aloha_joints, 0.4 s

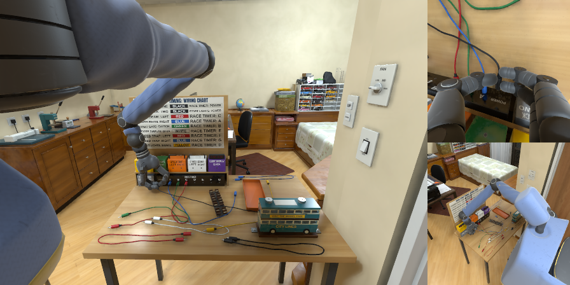R joints 94 21 -124 93 -72 -6 77, 772 -176 40, 4 -28 -96, 8 96 -28, 3, tips 0 -14 159, 15 9 160, -15 14 161. Torso joints 797. Base. Camera -121 -425 556, 95 -4 -31, -5 -100 -2
[1.639, 0.359, -2.166, 1.630, -1.257, -0.104, 1.344, 0.02, 0.000, -0.014, 0.159, 0.015, 0.009, 0.160, -0.015, 0.014, 0.161, 0.797, 0.000, 0.000, 0.000]

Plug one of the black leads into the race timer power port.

[1.627, 0.356, -2.166, 1.624, -1.246, -0.116, 1.342, 0.00, 0.000, -0.002, 0.152, 0.015, 0.000, 0.155, -0.015, 0.002, 0.155, 0.797, 0.000, 0.000, 0.000]
